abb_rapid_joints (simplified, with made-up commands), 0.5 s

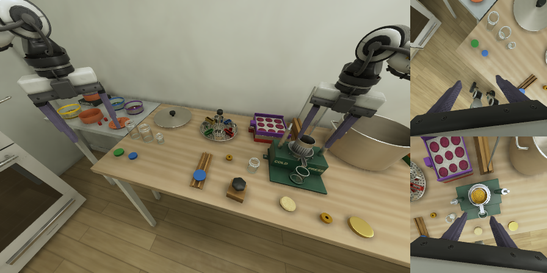R joints 108 58 -95 89 -81 100 -112, 487 -358 198, 1 -1 -100, -59 -81 0, 68. L joints 121 54 -106 89 -72 99 -111, 480 332 237, 0 0 -100, 58 -82 0, 103. Torso joints 403. Base. Head 0 41. Camera 154 0 499, 75 0 -66, 0 -100 0
T_ROB_R: MoveAbsJ [108.0,58.1,-95.4,89.2,-81.2,99.8,-112.5], v10, fine, tool0;
T_ROB_R: g_MoveTo 67.5;
T_ROB_L: MoveAbsJ [120.5,53.8,-106.5,88.5,-72.4,99.0,-111.2], v10, fine, tool0;
T_ROB_L: g_MoveTo 102.5;
Set_torso [402.6];
Set_base [0.0,0.0,0.0];
Set_head [0.0,41.4];

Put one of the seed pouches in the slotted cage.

T_ROB_R: MoveAbsJ [103.6,66.5,-95.9,113.7,-82.6,94.0,-112.1], v300, fine, tool0;
T_ROB_L: MoveAbsJ [120.5,53.8,-106.5,88.6,-72.5,98.9,-111.1], v10, fine, tool0;
Set_base [0.1,0.0,0.0];
